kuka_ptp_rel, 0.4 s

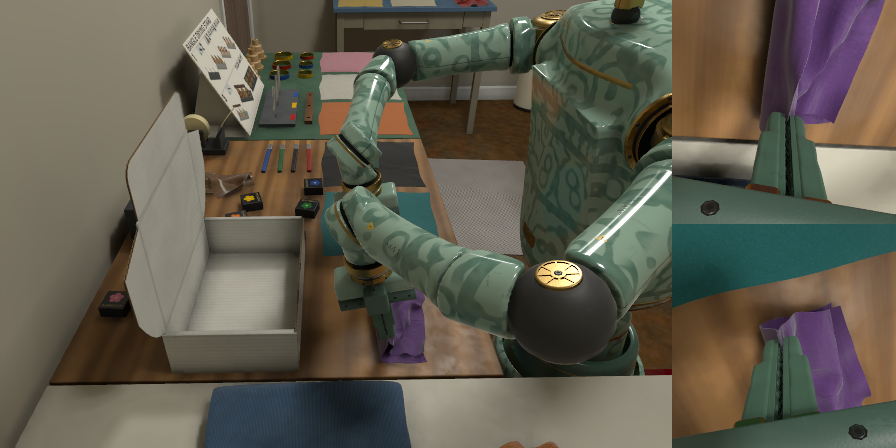R joints 93 9 -98 85 125 -100 17, 444 4 56, -21 0 -98, -98 1 21, 2. L joints 89 46 -94 104 124 -105 0, 443 218 57, -22 0 -97, -97 1 22, 2. Torso joints 264. Base. Camera 527 785 648, -1 -82 -57, -100 1 0

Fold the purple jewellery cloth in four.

R: PTP_REL {A1 -3.37, A2 -3.47, A3 0.89, A4 -13.15, A5 3.20, A6 -2.88, A7 -8.50}
R: GRIP(0.0)
L: PTP_REL {A1 -2.03, A2 -5.33, A3 -0.06, A4 -11.84, A5 2.30, A6 -1.49, A7 -5.81}
L: GRIP(0.0)
